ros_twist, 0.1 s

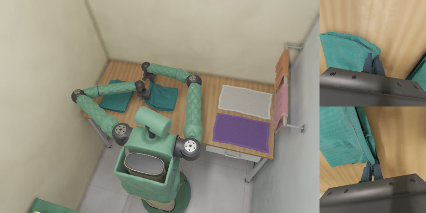R 785 274 928, 0 -15 -99, 1 99 -15, 7. L 573 266 928, 0 -15 -99, 1 99 -15, 8. Base. Camera -510 -339 2698, 49 22 -84, 27 -96 -10

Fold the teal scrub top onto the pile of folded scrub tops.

right_twist: {linear: {x: 0.008, y: -0.026, z: 0.102}, angular: {x: 0.10, y: -0.02, z: 0.00}}
right_gripper: {position: 0.005}
left_twist: {linear: {x: 0.000, y: -0.022, z: 0.103}, angular: {x: 0.12, y: 0.00, z: 0.01}}
left_gripper: {position: 0.005}
cmd_vel: {linear: {x: 0.000, y: 0.000}, angular: {z: 0.00}}
